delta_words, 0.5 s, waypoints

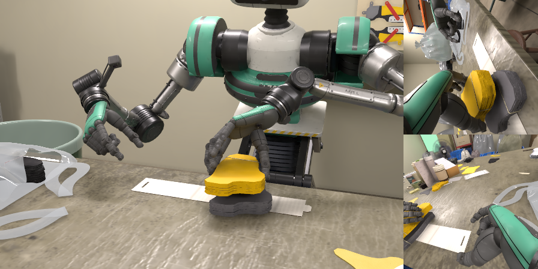R -161 291 850, 71 65 -26, -33 -1 -94, 47, tips 15 4 124, 16 89 125, 6 44 74, -10 40 67, -21 39 59. L 71 301 745, -12 74 -67, 99 4 -14, 88, tips 16 2 125, 21 -99 126, 4 -101 126, -12 -96 122, -28 -97 106. Base. Camera 365, 0 29 96, 100 1 0

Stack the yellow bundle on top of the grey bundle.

R right 0t500500500i500500500m500500500r500500500l501500500 L right 15 down 11 away 9 tipaway 0 close 15t500496501i500501500m500502500r500499500l500499499 B500500500
